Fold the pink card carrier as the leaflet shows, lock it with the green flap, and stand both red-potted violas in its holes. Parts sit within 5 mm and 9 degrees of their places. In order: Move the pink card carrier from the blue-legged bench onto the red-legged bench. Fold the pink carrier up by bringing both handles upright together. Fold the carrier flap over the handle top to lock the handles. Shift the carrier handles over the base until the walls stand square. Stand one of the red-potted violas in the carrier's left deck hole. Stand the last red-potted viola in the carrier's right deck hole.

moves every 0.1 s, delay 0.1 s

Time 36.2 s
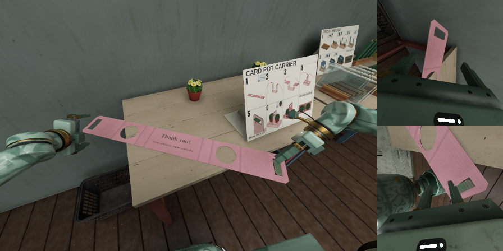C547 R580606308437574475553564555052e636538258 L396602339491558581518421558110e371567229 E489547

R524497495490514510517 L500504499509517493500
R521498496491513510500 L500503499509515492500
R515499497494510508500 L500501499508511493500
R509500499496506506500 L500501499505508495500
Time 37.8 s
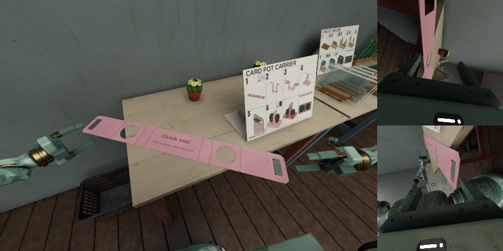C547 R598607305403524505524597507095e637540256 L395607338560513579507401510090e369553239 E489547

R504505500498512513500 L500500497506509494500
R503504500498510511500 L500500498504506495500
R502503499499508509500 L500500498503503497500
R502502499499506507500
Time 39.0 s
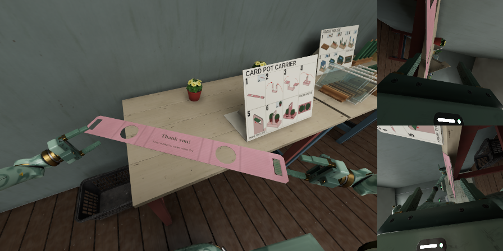C547 R593613307404499527500600500095e634548262 L400613341572499570499400500090e378563250 E489547

R468514507 L520518517
R474511506500500499460 L516515514500499500464
R481509505500500499481 L512512511
R486506503 L508508508
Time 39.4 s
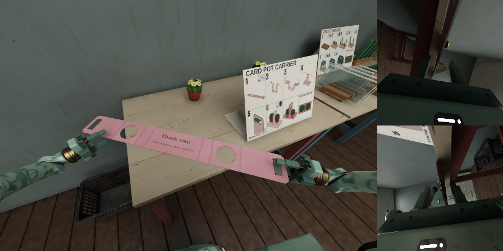C547 R580619311404500527500600500044e632553265 L408620347571499570498400500046e387571258 E489547

R493503501 L505504504500500500500
hold
hold
R500500499500500500460 L499499499500500500460
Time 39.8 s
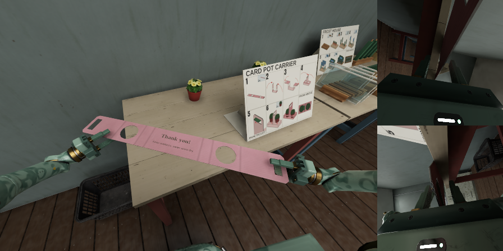C547 R577621311404500527500600500044e631555267 L410622349571499570498400500046e391574260 E489547

R500500500500500500460 L499499500500500500460
R500499500500500500485 L500500500500500500468
R500499500
hold
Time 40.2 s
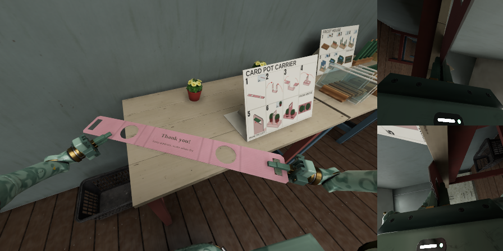C547 R577621311404500527500600501002e631555267 L409621349571498570498400500002e391574261 E489547

hold
R500499500 L501500500
R500493502499500499500 L501496501500500502500
R501486505499500497500 L502489503500500503500
R500477508499500495500 L504480505501500505500
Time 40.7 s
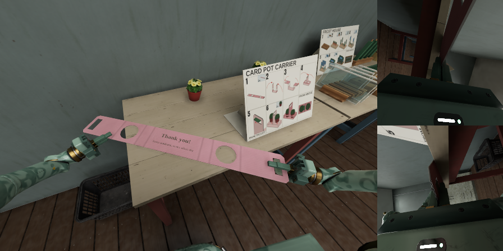C547 R577620312404501527501600500001e632554266 L409621349571499570499400500001e390573260 E489547

R499470511498499494500 L507474505502499507500
R496462514498499492500 L511468505503499510500e476465491
R493456515497499489500 L514463505503500513500e478462491
R488454515496499487500 L518462503503501514500
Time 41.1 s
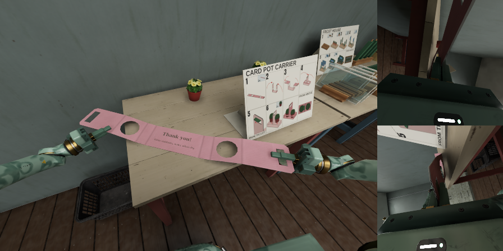C547 R577608316404511526510599498001e635544260 L411611352569504572509400497001e381563257 E489547

R484454514496499486500 L521463500504501515500
R480456512496499485500 L523467498504502516500
R477459510496499484500 L523470497504502516500
R476464507495498484500 L522476495504502516500
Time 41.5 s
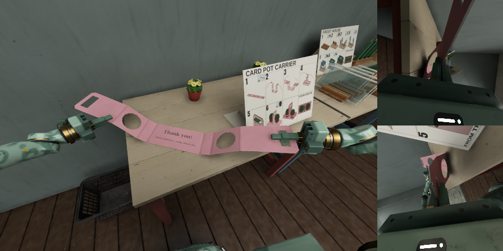C547 R571590323409532525531595492001e638533250 L419596353566516574531405492001e374550251 E489547

R477470506495498484500e500498502 L519481495504502517500
R480476504495498484500 L515487496504502517500
R482480503495498484500 L512491497504502517500
R483484503495498483500 L510493497503502517500
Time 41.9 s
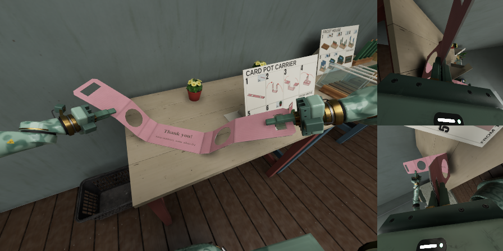C547 R562576326419555522553584486002e638530250 L426587352560527575553416487001e371542248 E489547

R484487503495498483500 L509495497503502517500
R485488503495498483500 L508497497504502517500
R484489504495498483500 L508498498503502517500
R483489505494498483500 L509497498503501517500
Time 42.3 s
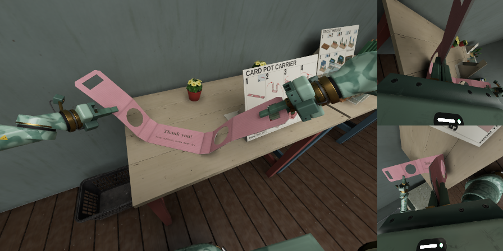C547 R556569327436574518572567481002e636535260 L429584351553536577572433482001e371537248 E489547

R481490505494498483500 L510497497503501517500
R478490505495498483500 L512497497503501517500
R474490506495499483500 L515496496503501517500
R469490507494499483500 L519495495503501518500e509482512
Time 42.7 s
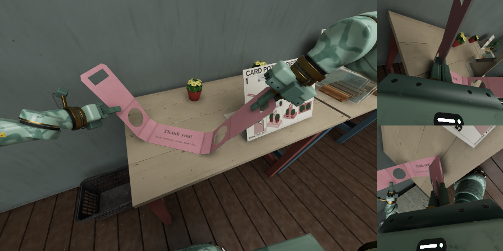C547 R548564329456589513586546477002e626542281 L433583350543543579586454478001e373530250 E489547

R464491508494499483500 L523495494503501518500e512483516
R459493509495499483500 L528497493503501517500
R456496510495498483500 L531499492503501517500
R454500511495498484500 L534502491503500516500
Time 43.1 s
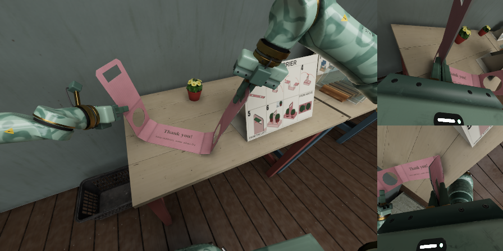C547 R534560333479598506594522474002e606536302 L442580347531548582595479476001e377524256 E489547

R453506511496499485500 L537506490503500515500
R454513511497499489500 L540513489502500511500
R456517511498499494500 L543518489500500508500
R459517510 L546521488
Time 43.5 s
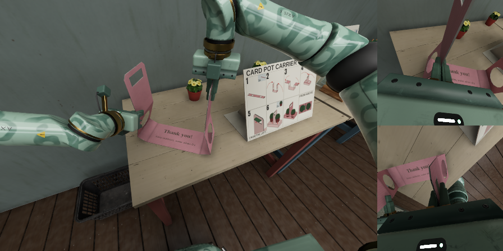C547 R515562338501600500597499474002e580526314 L458583343521549585597500475001e388522269 E489547

R462514509 L547519488498500500500
R470510506501498503500 L539516490498500497500
R479506504501498504500 L528512493498500497500
R489502501500499504500 L515507496
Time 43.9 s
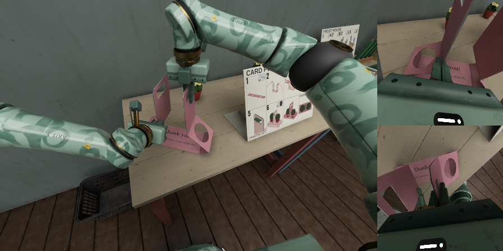C547 R500568342504600500596496474002e564528316 L476591338521549585597502475001e401530280 E489547

hold
hold
hold
R500502499
